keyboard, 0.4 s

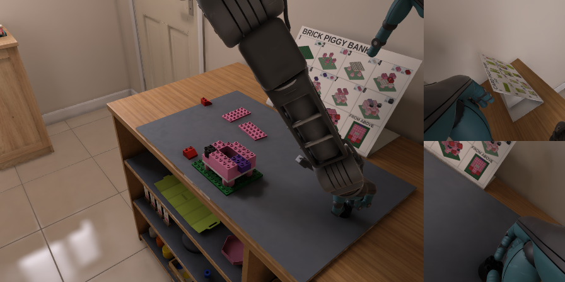R 308 590 547, 3 100 2, 82 -4 57, 8, tips 17 30 106, 18 62 108, 6 43 74, -10 40 66. L 313 208 515, 0 100 0, -60 0 80, 96, tips 15 12 123, 21 -106 124, 4 -106 125, -13 -107 122. Base. Camera 614, -1 58 82, 100 1 0

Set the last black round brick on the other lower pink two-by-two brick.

R> r8 x8 thumb 1 3 -1 index 0 -3 -2 middle 0 0 -5 ring 0 0 -4
